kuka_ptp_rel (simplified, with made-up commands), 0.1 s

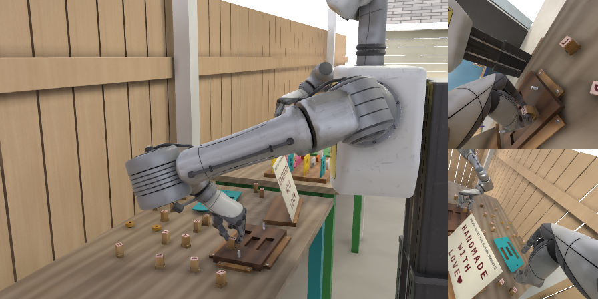R joints -47 59 69 130 112 -73 -25, 298 -553 293, 18 10 -98, 85 48 21, 25, tips 14 22 134, 17 79 135, 7 47 80, -11 44 72. L joints 67 33 -80 114 109 -70 -115, 387 -37 51, -4 -43 -90, 98 -18 4, 7, tips 16 -33 134, 17 -65 135, 7 -49 67, -11 -47 60. Torso joints 785. Base. Camera 145 1055 543, 23 -95 -21, -97 -23 -1

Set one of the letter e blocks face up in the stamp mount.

R: PTP_REL {A1 -0.02, A2 -0.02, A3 0.05, A4 0.04, A5 0.02, A6 -0.01, A7 0.01}
R: GRIP(24.5)
L: PTP_REL {A1 -0.13, A2 -0.35, A3 0.30, A4 -1.47, A5 1.41, A6 -1.02, A7 -0.81}
L: GRIP(0.0)
